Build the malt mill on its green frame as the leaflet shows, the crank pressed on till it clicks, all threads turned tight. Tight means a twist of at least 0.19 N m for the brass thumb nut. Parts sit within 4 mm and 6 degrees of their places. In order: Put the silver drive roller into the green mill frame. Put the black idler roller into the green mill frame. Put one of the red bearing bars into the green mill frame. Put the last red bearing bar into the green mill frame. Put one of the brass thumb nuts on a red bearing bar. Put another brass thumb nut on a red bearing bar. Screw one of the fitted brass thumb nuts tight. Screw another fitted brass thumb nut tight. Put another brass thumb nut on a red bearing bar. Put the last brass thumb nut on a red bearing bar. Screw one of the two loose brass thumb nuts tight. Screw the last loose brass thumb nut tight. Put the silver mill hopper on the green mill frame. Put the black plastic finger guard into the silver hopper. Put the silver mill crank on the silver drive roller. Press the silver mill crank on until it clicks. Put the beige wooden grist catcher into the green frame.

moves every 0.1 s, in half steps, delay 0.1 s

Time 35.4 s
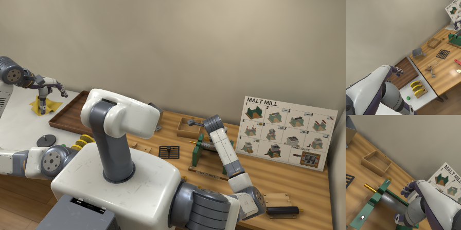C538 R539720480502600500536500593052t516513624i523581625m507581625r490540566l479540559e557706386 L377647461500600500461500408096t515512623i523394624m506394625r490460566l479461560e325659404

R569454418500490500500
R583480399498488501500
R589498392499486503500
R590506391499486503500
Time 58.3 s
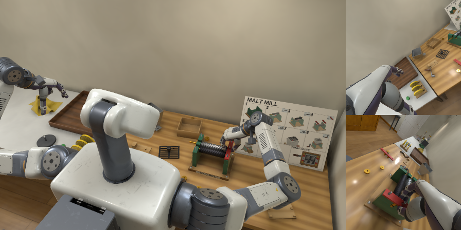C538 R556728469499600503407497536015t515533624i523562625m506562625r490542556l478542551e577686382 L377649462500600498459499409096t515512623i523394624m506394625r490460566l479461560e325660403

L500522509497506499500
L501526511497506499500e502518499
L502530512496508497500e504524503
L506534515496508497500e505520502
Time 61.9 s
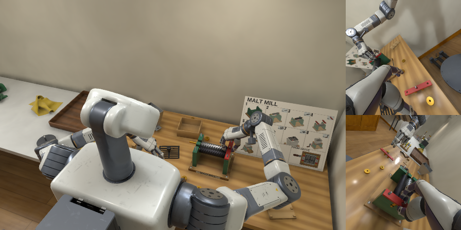C538 R556728469499600503407497536015t515533624i523562625m506562625r490542556l478542551e577686382 L462729456501600497406502535096t515512623i523394624m506394625r490460566l479461560e365696443

L518514483504514500500e515494515
L513510486503512501500e511494512
L510508490503508501500e509496509
L508506493503506501500e506498506
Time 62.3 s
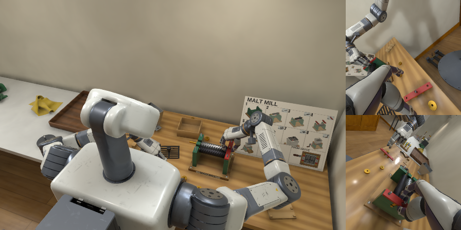C538 R556728469499600503407497536015t515533624i523562625m506562625r490542556l478542551e577686382 L465732453500600499410500543096t515512623i523394624m506394625r490460566l479461560e368695446

Le502498503
L502502499500502500500
hold
L500500500
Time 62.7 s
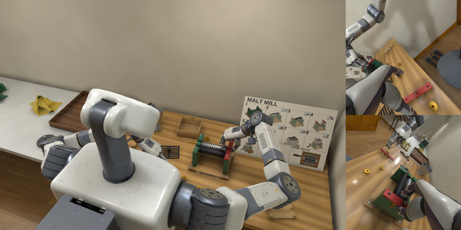C538 R556728469499600503407497536015t515533624i523562625m506562625r490542556l478542551e577686382 L466732453500600500411500545096t515512623i523394624m506394625r490460566l479461560e368695446

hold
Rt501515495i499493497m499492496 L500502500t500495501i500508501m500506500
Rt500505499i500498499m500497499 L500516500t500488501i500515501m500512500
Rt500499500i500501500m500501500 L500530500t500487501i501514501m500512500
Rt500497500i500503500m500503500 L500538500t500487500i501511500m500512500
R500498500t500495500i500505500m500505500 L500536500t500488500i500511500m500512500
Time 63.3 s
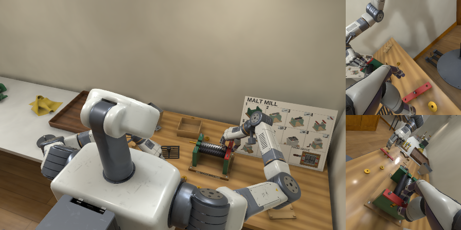C538 R556728469499600503407497536018t515531625i523564625m506564625r490542556l478542551e577686382 L466736453500600500411500545077t515500624i524409626m506406625r490460566l479461560e368697445

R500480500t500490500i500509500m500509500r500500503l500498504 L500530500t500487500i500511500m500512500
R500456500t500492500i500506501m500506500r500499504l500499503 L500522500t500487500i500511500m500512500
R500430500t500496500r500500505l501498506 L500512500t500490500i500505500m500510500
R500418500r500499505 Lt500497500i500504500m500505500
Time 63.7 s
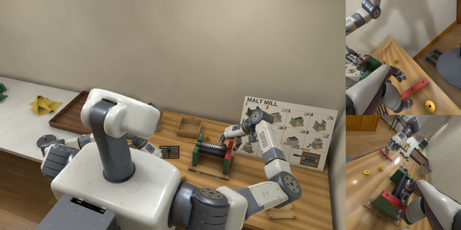C538 R556722469499600503407497536035t515522625i523572625m506571625r490542559l478540554e579684382 L466742453500600500411500545047t515484624i524423626m506421625r490460566l479461560e368698444

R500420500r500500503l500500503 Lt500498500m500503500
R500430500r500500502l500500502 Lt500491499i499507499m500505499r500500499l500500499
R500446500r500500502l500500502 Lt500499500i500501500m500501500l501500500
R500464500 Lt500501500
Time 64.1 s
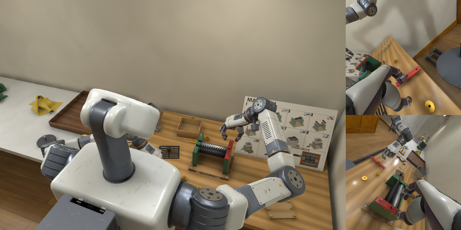C538 R556706469499600504407497536034t515522625i523572626m506571625r490542564l478539558e580678384 L466742453500600500411500545035t515478624i523428625m506427625r490460566l478461559e368698444

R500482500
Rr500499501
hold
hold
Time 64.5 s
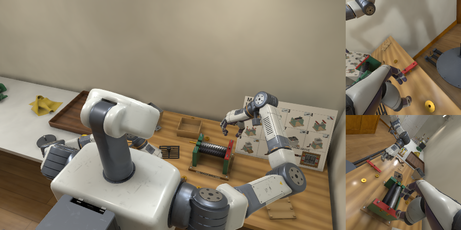C538 R556703469499600503407497536034t515522625i523572626m506571625r490541566l479539559e580677384 L466742453500600500411500545040t515481624i524426626m506426625r490460566l479461560e368698444

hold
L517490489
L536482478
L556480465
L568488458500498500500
